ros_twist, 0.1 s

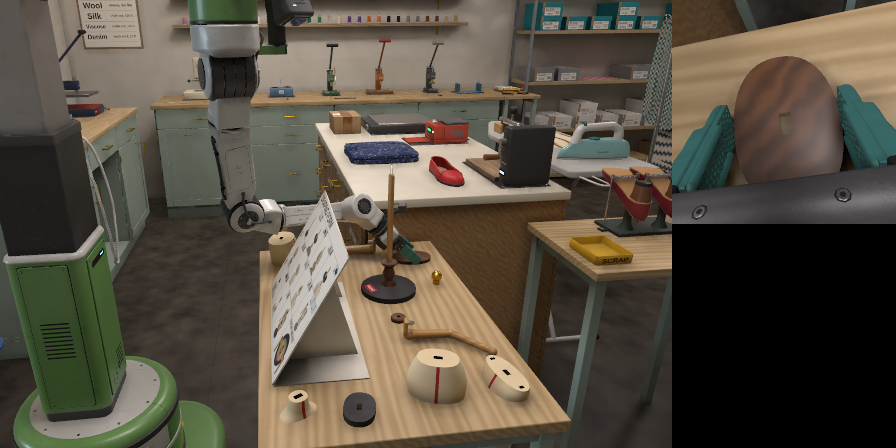R 814 201 19, 73 0 -68, 0 -100 0, 79. Base. Camera 412 -1191 654, 12 93 -35, 99 -13 -1

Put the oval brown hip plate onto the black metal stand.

twist: {linear: {x: 0.001, y: -0.006, z: 0.068}, angular: {x: 0.00, y: 0.00, z: 0.00}}
gripper: {position: 0.069}
cmd_vel: {linear: {x: 0.000, y: 0.000}, angular: {z: 0.00}}
